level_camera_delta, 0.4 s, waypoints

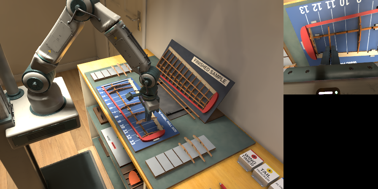R 40 720 745, 0 100 0, -40 0 92, 3. Base. Camera 801, 1 62 79, 100 -2 0

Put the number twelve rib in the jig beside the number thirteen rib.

R509522483500494500497
